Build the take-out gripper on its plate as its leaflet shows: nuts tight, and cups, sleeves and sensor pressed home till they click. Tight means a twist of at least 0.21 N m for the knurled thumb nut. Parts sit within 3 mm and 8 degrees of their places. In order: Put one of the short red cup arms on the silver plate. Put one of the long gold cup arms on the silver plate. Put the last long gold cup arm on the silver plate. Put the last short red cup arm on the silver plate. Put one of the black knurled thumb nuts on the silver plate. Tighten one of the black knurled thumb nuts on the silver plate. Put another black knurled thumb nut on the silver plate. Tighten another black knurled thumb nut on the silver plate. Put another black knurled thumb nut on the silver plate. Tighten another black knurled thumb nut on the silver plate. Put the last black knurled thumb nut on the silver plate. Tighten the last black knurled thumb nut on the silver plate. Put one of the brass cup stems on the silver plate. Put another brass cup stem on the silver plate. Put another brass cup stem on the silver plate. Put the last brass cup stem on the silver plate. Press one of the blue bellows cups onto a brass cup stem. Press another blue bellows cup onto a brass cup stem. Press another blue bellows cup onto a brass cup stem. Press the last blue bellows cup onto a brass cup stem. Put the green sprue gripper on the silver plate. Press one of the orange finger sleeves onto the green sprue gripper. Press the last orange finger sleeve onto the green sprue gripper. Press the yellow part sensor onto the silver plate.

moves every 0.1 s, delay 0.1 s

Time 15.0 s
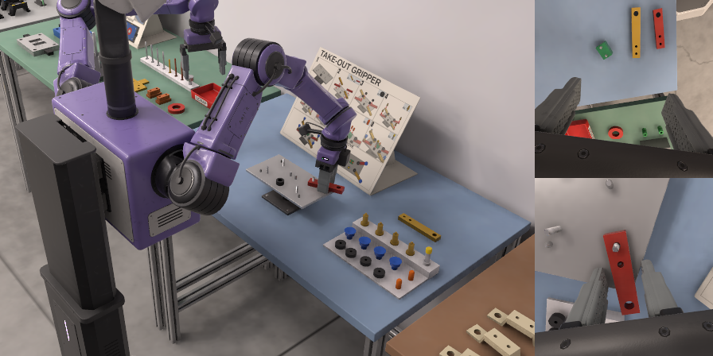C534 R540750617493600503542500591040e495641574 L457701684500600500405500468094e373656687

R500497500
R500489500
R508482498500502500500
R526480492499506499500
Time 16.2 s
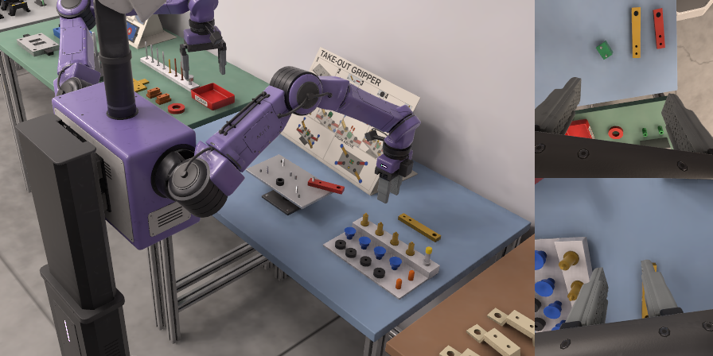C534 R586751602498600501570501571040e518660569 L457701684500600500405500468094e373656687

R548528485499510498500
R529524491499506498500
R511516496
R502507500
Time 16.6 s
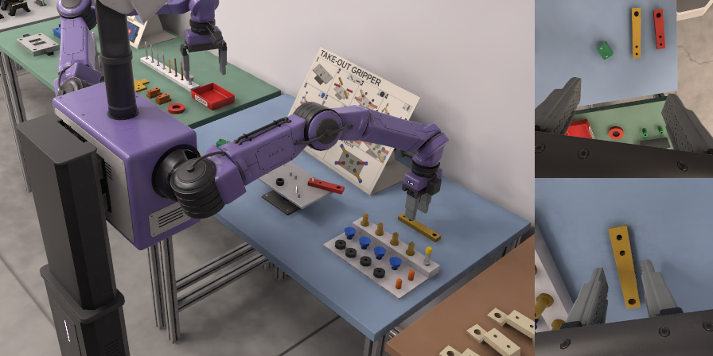C534 R599759597499600500577501564040e526676566 L457701684500600500405500468094e373656687

hold
hold
hold
hold
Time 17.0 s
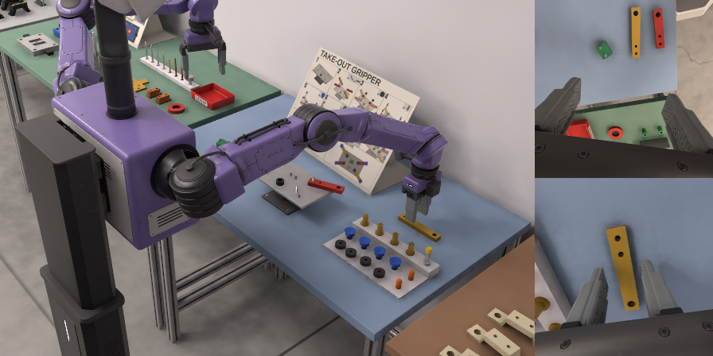C534 R599760597500600500577500564040e526676566 L457701684500600500405500468094e373656687

hold
R499507500
R499515500
R499520500
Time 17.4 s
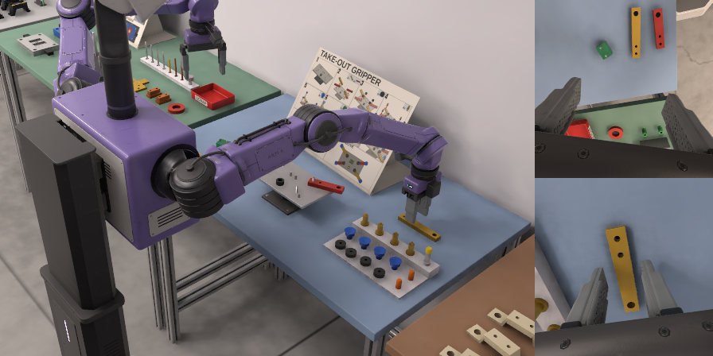C534 R598762598500600500577500564040e526677566 L457701684500600500405500468094e373656687

R500519500
R500512500
hold
hold
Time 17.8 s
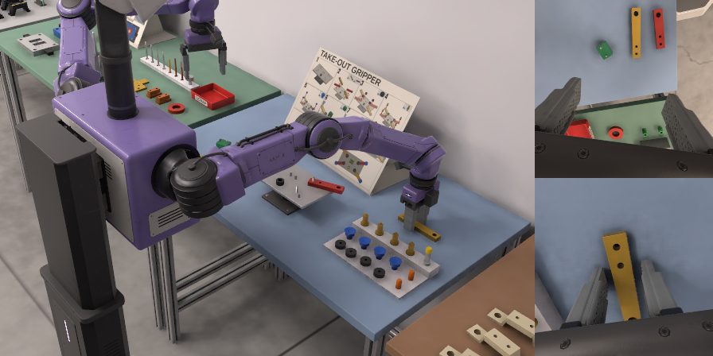C534 R598767598500600500577500564040e527681567 L457701684500600500405500468094e373656687

hold
R500500500500500500460
hold
hold
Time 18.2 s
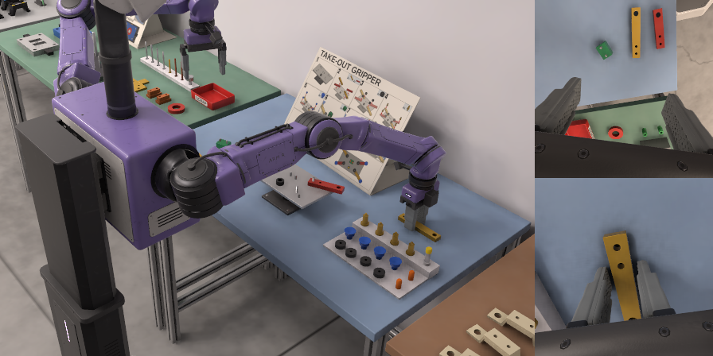C534 R598767598500600500577500564021e527681567 L457701684500600500405500468094e373656687

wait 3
R500494500
R500486500
R495471504500496500500
R485456510500487500500
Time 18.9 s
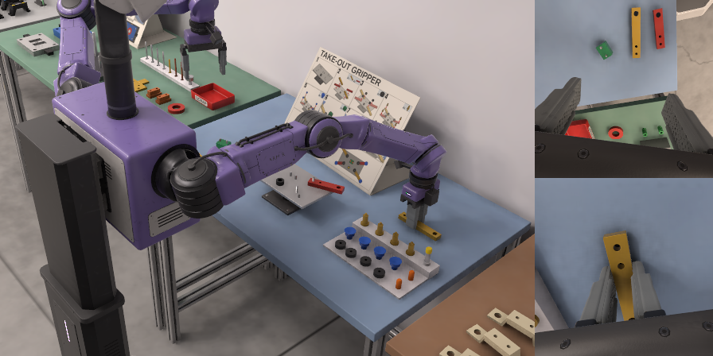C534 R598765598500600500577500564021e526677567 L457701684500600500405500468094e373656687

R470451519500473500500
R454460528500459500500
R443473535499449501500
R439482539499445501500
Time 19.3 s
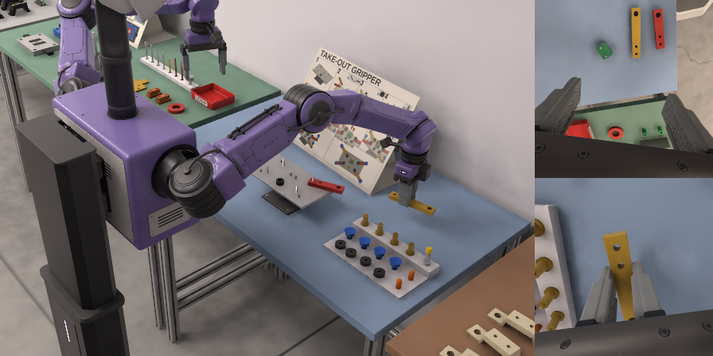C534 R587749606501600500547499588021e517659569 L457701684500600500405500468094e373656686

R439486539499444501500
R438487539500443501500
R438486539500443501500
R437486539500443501500
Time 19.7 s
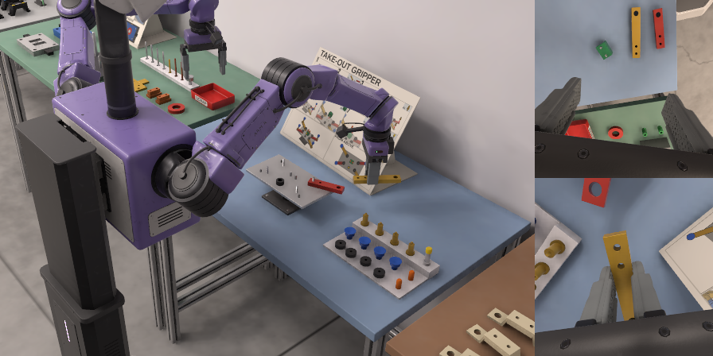C534 R564744621500600500477500597021e507649572 L457701684500600500405500468094e374656686

R438487540500443500500
R438487540500443500500
R438487540500443501500
R439487539500444501500
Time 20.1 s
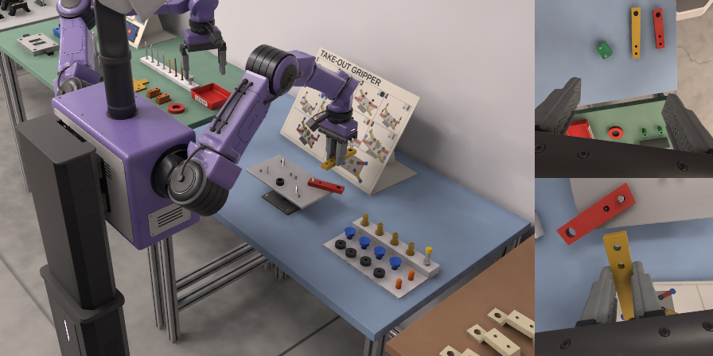C534 R542739636501600500418501557021e500645574 L457701684500600500405500468094e373656686

R440491537500446501500
R444499536500449500500
R455509529500459500500
R471518518500474500500
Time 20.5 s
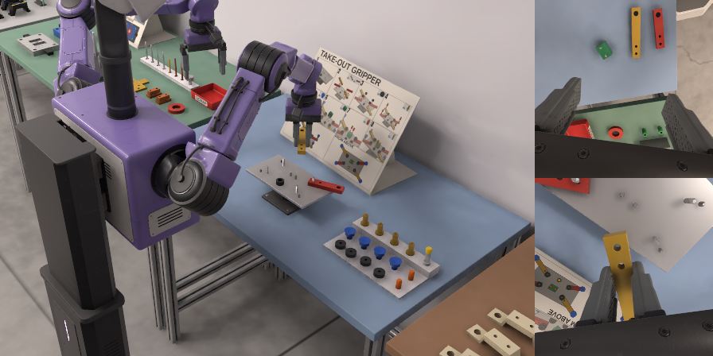C534 R520736650500600499400500491021e496647579 L457701684500600500405500468094e373656686

R487519508501488500500
R496514502501496500500
R500507500
R500502499500500500500
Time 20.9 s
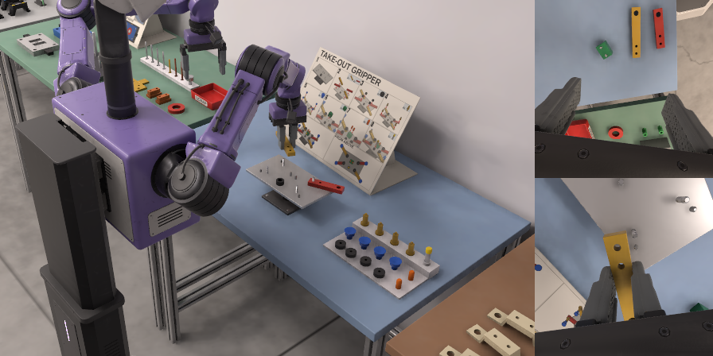C534 R515743654500600500403500474021e496650581 L457701684500600500405500468094e373656687

R500500500
hold
hold
hold
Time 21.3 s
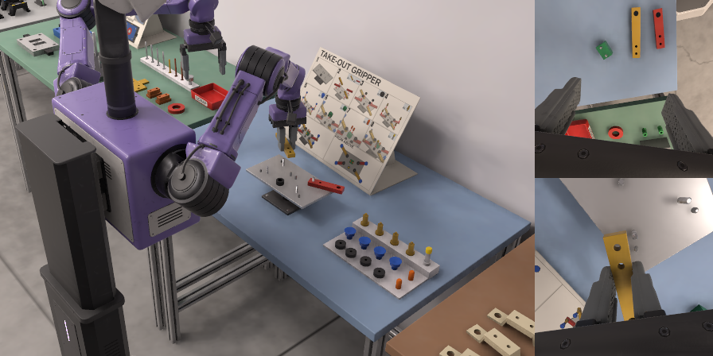C534 R515743654500600500403500474021e496650582 L457701684500600500405500468094e373656687

R499499499
R497500499
R494500498
R493501498
R494500497
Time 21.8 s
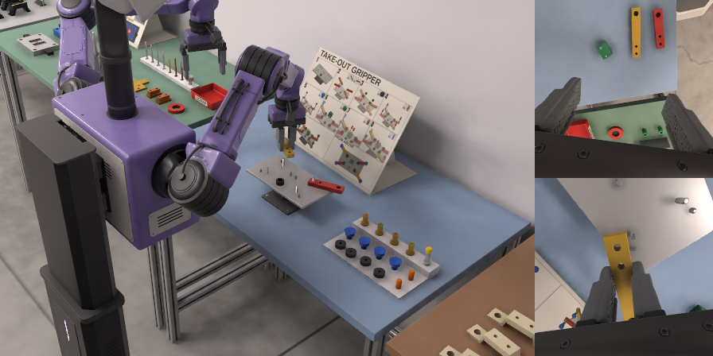C534 R514743654500600500403500474021e495649581 L457701684500600500405500468094e373656687

R494500497
R494500498
R494501498
R496502499
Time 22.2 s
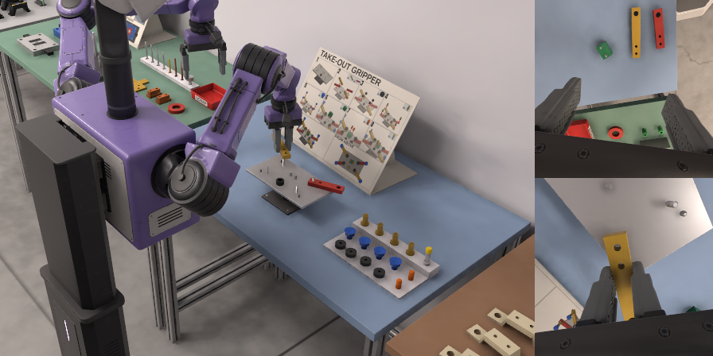C534 R512743653500600500403500474021e494648581 L457701684500600500405500468094e373656687

R498504499e504502499
R499506499
R500506500
R500506500
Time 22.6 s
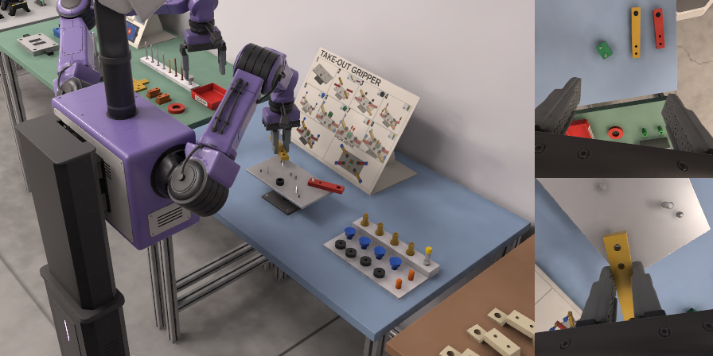C534 R511745653500600500403500474021e495649581 L457701684500600500405500468094e373656686

R499506500
R499507500
R500507500
R500506500
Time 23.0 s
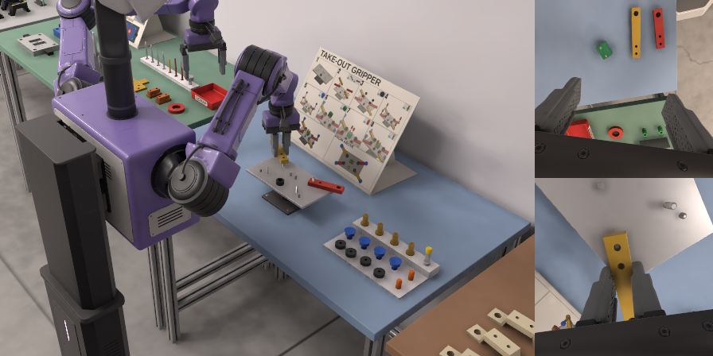C534 R511748653500600500403500474021e495650582 L457701684500600500405500468094e373656686

R500506500
R500506500
R500506500
hold
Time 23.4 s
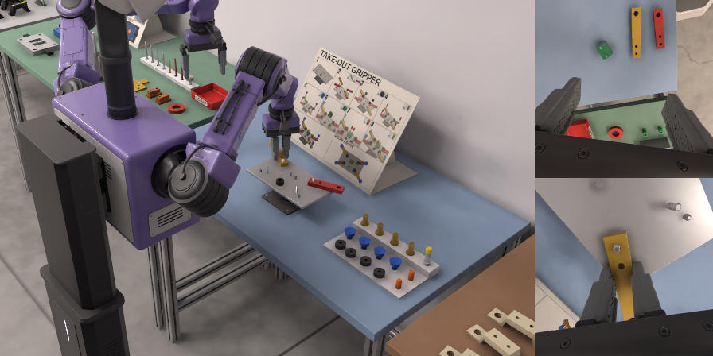C534 R511750653500600500403500474021e495651583 L457701684500600500405500468094e373656686

hold
R500501500
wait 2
R500501500500500500519 L500500500500500500460
L500500500500500500460
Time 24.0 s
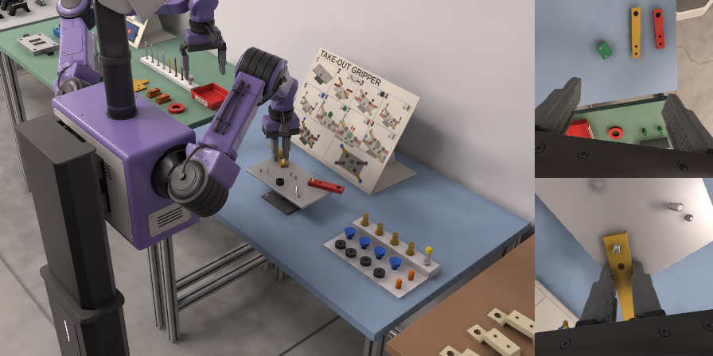C534 R511750653500600500403500474021e495651583 L457701684500600500405500468089e373656686

L500500500500500500467
hold
hold
hold
R500495500 L500498500500496500500
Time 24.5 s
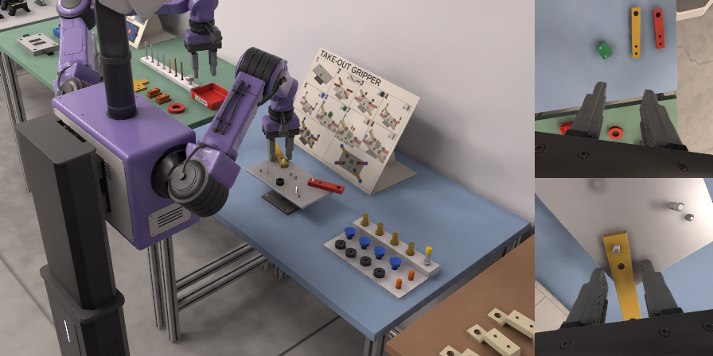C534 R511751653500600500403500474040e495651583 L457701684500600500405500468041e373656686

R500487500 L500496499500490500500
R508479491 L499499498500479500500
R520474476 L499508496500465500500
R534477461 L498519495500453500500
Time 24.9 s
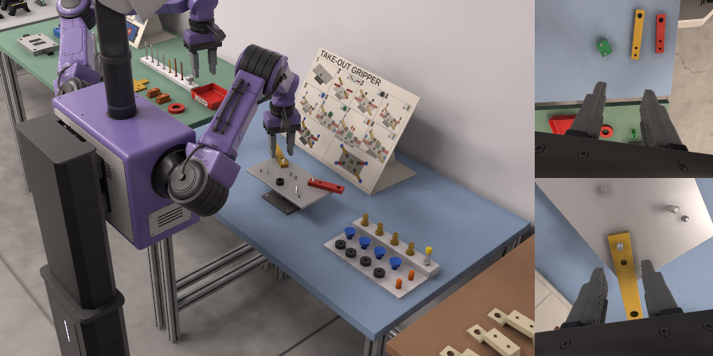C534 R513744649501600500403501474040e496647579 L456701683500600500416500446041e373657687

R543484451 L498526494500446500500
R547491446 L498530494500444500500
R548494445e526487458 L498532495500443500500
R548495444 L498533495500443500500
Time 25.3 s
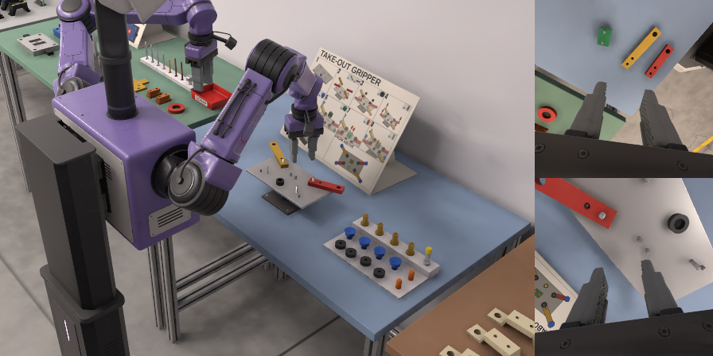C534 R529739630500600501403500474040e504639563 L456712681500600500472500404041e372662689

R549495444 L498534494500443500500
R549496443 L498534494500444500500
R549496444 L497533494500444500500
R548495444 L497533495500443500500
